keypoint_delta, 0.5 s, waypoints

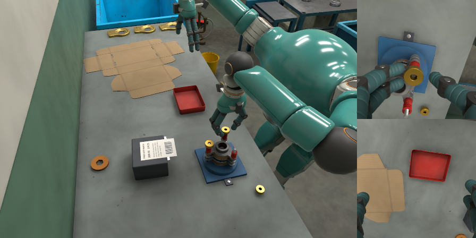R 22 443 888, 0 100 0, 39 0 -92, 126, tips 0 -75 146, 12 74 147, -12 74 147. L 149 591 562, -1 100 0, 94 1 35, 33, tips 0 26 145, 12 -24 146, -12 -24 146. Base. Camera 715, -1 70 72, 100 1 0

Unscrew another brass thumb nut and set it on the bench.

R500500500 L500501499482500459518500540t500493500i500506500m500506500 B500500500
